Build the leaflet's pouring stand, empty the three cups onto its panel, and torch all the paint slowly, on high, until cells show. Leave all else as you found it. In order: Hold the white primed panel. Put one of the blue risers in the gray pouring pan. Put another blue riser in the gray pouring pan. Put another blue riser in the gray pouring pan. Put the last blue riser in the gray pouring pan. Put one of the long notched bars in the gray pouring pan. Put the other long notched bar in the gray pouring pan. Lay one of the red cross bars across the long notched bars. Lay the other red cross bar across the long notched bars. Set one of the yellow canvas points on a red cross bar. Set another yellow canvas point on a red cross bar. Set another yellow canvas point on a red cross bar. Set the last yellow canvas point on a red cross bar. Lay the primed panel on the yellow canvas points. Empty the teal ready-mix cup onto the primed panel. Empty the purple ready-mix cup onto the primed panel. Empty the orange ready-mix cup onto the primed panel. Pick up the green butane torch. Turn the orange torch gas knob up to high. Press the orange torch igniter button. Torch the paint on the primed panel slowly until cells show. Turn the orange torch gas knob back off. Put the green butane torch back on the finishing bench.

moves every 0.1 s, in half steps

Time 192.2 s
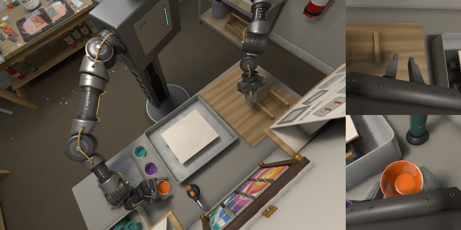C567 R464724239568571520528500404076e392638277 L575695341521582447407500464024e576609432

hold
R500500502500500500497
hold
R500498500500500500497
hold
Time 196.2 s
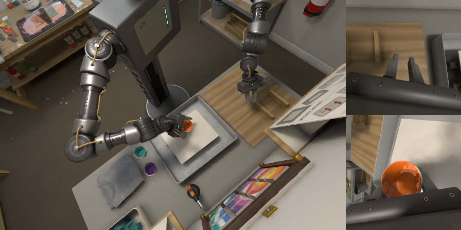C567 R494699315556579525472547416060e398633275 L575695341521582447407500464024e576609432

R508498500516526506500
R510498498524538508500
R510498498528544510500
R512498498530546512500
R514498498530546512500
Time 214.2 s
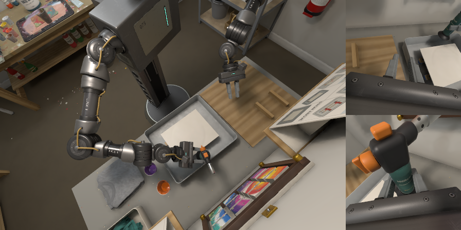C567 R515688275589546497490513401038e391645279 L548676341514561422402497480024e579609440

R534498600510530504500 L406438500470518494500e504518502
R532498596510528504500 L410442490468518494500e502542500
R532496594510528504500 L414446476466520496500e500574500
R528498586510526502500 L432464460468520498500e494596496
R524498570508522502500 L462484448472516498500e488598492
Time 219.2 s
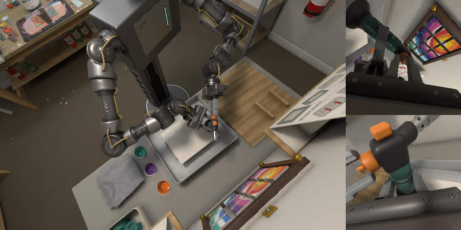C567 R526687308581552473457523413038e415659283 L522666313498524403548415478020e560666434

L500498504
L502494516
L502492528500502498480
L500482524506510490500
L498474508514522480500e542420486
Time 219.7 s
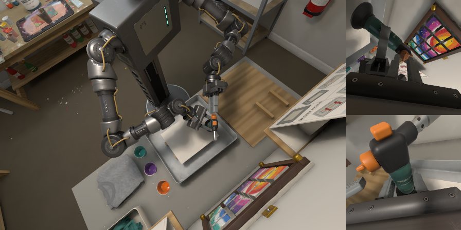C567 R526687308581552473457523413038e415659283 L522665318495526404545414475012e563664437

L496468486520532468500e544384460
L498470470524538462500
L498468466528542460500
L498468464528542460500
L498480458522532468500
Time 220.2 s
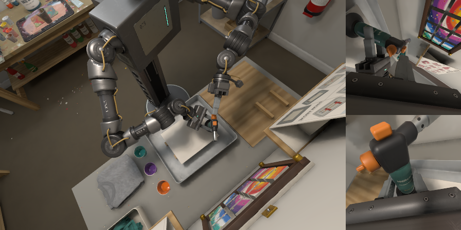C567 R526687308581552473457523413038e415659283 L522658312478547414508413450000e569632422

L498494450516522478500
L498510454508512488500
L500520466
L502530486500500500500
L502532502
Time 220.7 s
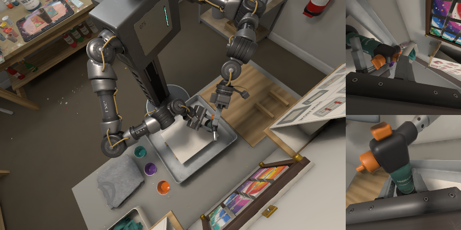C567 R525687308581552473457524413038e415659283 L521660301474558423488419443000e563626412

L502528510
L500528510
L498524506
L498516504
L500504502
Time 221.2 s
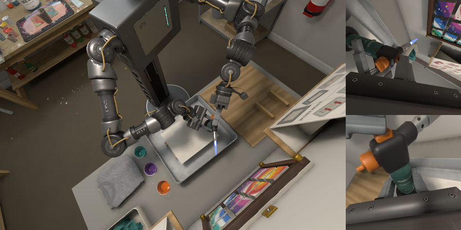C567 R525689308581553474457524413038e415659283 L522663302474557422489418444000e564629413

L500490500
L500472500
L498456504
L498454530
L500458558
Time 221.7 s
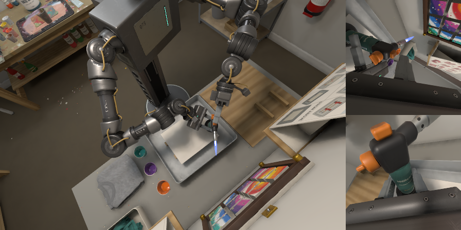C567 R526687308581552473457524413038e415659283 L521655303474558423489419443000e565623413

L504470568
L504474558
L502484538
L498490522
hold
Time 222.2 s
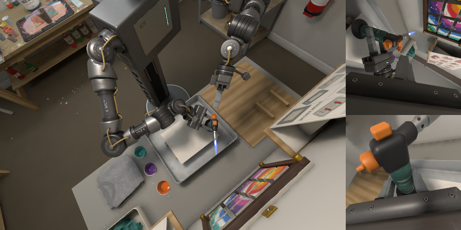C567 R526687308581552473457523413038e415659283 L522649316474558423489419443000e571621422

L500498504
hold
hold
R498496506514498498500 L506502506496494506522
R494494512530496498500 L514502512492486514500e514526530
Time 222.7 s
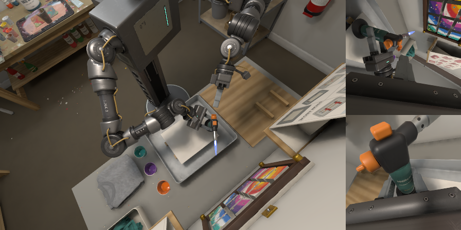C567 R526687308581552474457524413038e415658283 L522649317474558422489419443000e571622423

R492490516542496498500 L522504520488480520500
R492488520550496498500 L524502524486476522500
R492486522554494498500 L526502526486476522500
R490484520556494498500 L526502522484476522500
R490484520554494496500 L524504522484476522500
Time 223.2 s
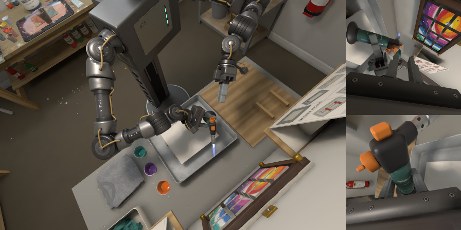C567 R523684313583555504461563433038e410652280 L529650322482542411518413455022e575634435

R490484520554494496500 L524504522484476522500
R490482520554494496500 L526502524484476522500
R490480520554494496500 L526504524486478522500
R490480520554494496500 L522502520488480518500
R490480520554494496500 L516502514490484514500
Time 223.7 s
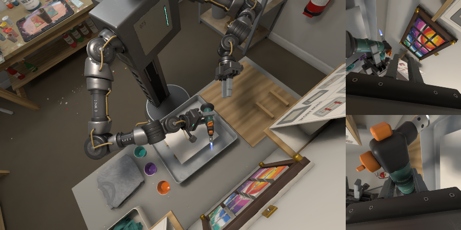C567 R521680319584543533466589469038e402652280 L535651328494528404542414472022e574649447

R490478518554494496500 L508500508494492508500
R490478518554496496500
R490478518554496496500 L500500500
R490482518554494496500e486524512
R494494514548494496500e492528514
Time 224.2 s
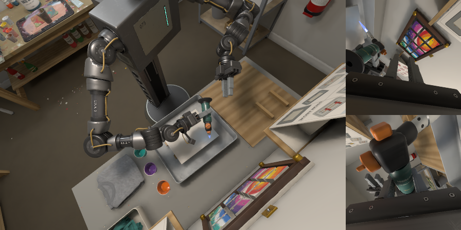C567 R518674323583519553469594514038e397658283 L536651329497526403546415476022e573652448

R498510510538496496500e496534518
R500520506524498498500e500528516
R502522504
R502512502
hold
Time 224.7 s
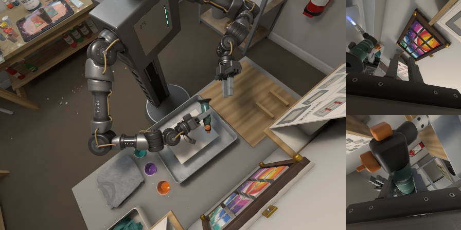C567 R518678325582507557470590531038e397663286 L536651329497526403546415476022e573652448

R500500500
hold
hold
R498498504
R496498508
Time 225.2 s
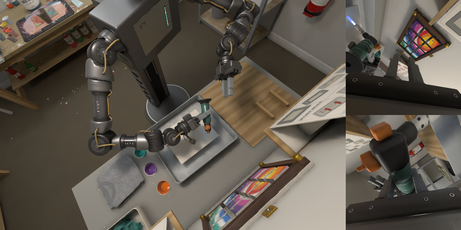C567 R518678325582507557470590531038e397663286 L536651329497526403546415476022e573652448

R494498510
R492498510
R492498508
R494500508
R494500508
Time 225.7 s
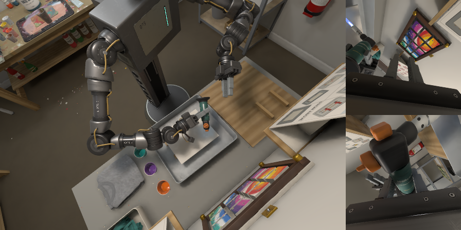C567 R517678327582507557470590531038e396663287 L536651329497526403546415476022e573652448

R494500510
R494498510
R494498508
R494498508
R494500508
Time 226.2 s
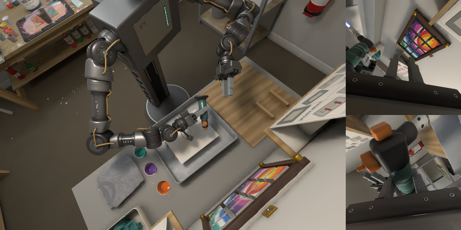C567 R515678329582508557470590531038e394664287 L536651329497526403546415476022e573652448

R494498508
R494498508
R494498510
R492500510
R492500510
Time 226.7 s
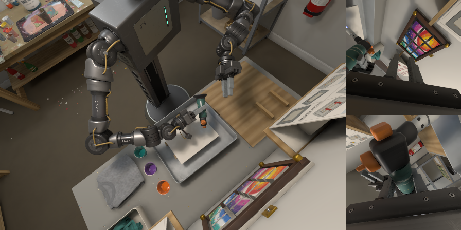C567 R513678331582507557470590531038e393664287 L536651329497526403546415476022e573652448

R494500508
R494498508
R494498508
R494498510
R494498510
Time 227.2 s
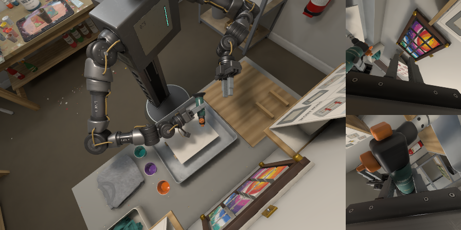C567 R512678333582507557470590531038e392664288 L536651329497526403546415476022e573652448

R494500510
R494500508
R494500508
R494498508
R494498508
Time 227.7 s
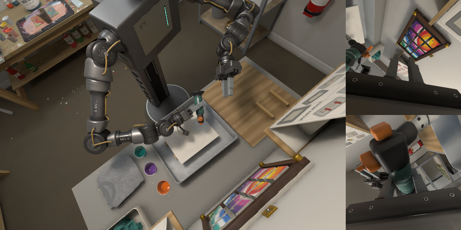C567 R510678336582507557470590531038e390664288 L536651329497526403546415476022e573652448

R494498508
R494498508
R494500510
R492500510
R492498510
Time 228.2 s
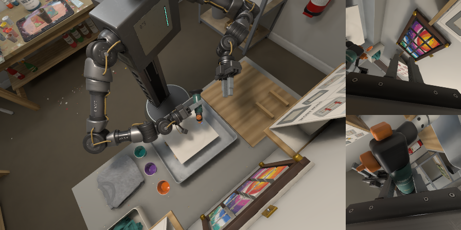C567 R509678338582507557470590531038e389664289 L536651329497526403546415476022e573652448

R494498508
R494500508
R494500508
R494498510
R494498510
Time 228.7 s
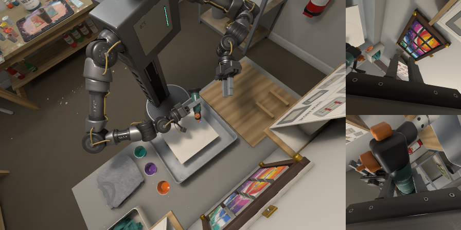C567 R507678340582508557470590531038e388664289 L536651329497526403546415476022e573652448

R494498510
R494500508
R494500508
R494500508
R494498510
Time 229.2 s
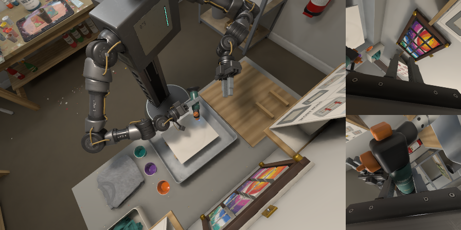C567 R506678342582508557470590531038e387665289 L536651329497526403546415476022e573652448

R494498510
R494498508
R494498508
R494498508
R494500508
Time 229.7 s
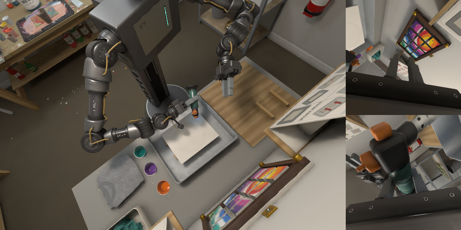C567 R504678344582507557470590531038e386665290 L536651329497526403546415476022e573652448

R494500510
R492500510
R492500508
R494498508
R494498508
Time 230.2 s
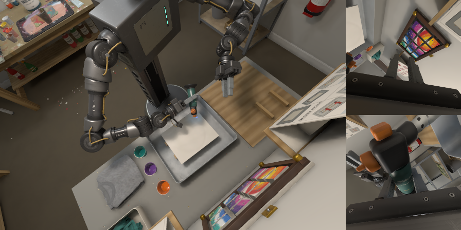C567 R502678346582507557470590531038e385665290 L536651329497526403546415476022e573652448

R494498510
R492500510
R482500514
R472498516
R476498512
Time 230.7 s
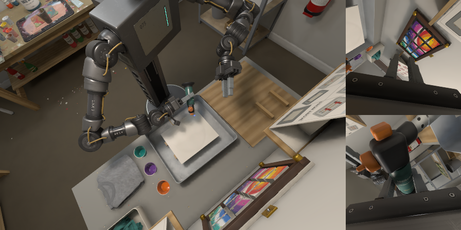C567 R499678349582508557470590531038e381665291 L537651329497526403546415476022e573652448

hold
hold
hold
hold
hold
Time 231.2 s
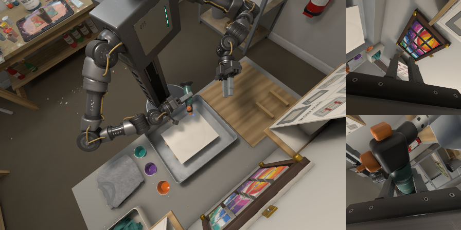C567 R497678350582507557470590531038e380664291 L537651329497526403546415476022e573652448

R490498500
R484498498
R488500496
R500500494
R506500492
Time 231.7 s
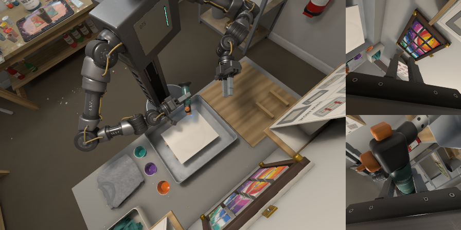C567 R495678349582507557470590531038e378663291 L536651329497526403546415476022e573652448

R508498492
R506498492
R506498492
R506498492
R506500492
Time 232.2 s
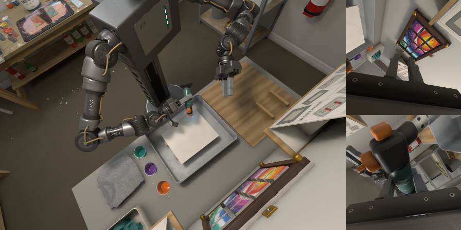C567 R497678347582507557470590531038e380663291 L536651329497526403546415476022e573652448

R506500492
R506500494
R504498494
R504498492
R506498492
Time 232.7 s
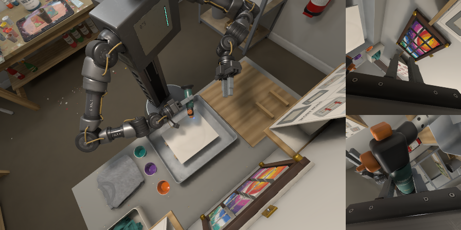C567 R498678345582507557470590531038e381663290 L536651329497526403546415476022e573652448

R506500492
R506500492
R506498492
R506498494
R506500492
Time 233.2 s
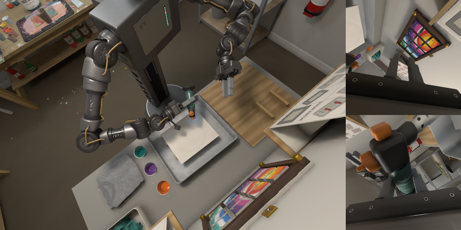C567 R500678343582507557470590531038e382663290 L536651329497526403546415476022e573652448

R506500492
R506498492
R504498492
R504498492
R506500492
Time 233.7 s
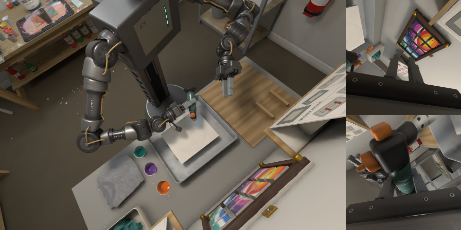C567 R502678340582507557470590531038e383663289 L536651329497526403546415476022e573652448

R506500494
R506500492
R506498492
R506498492
R506498492
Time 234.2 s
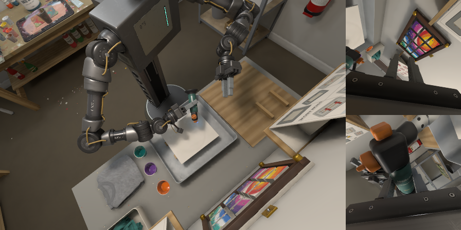C567 R503678339582507557470590531038e384663289 L536651329497526403546415476022e573652448

R506498492
R506498492
R506498494
R506500494
R506500492
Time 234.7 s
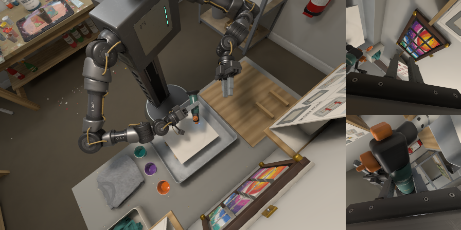C567 R505678336582507557470590531038e385663289 L536651329497526403546415476022e573652448

R504500492
R504498492
R506498492
R506498492
R506498494
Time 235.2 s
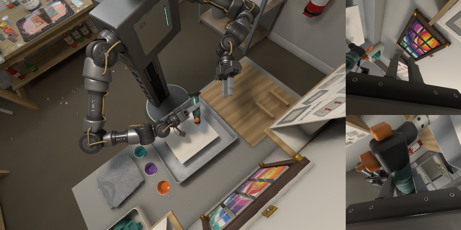C567 R506678334582507557470590531038e386663288 L536651329497526403546415476022e573652448

R506500492
R506500492e506494496
R506498492
R506498492
R504500492
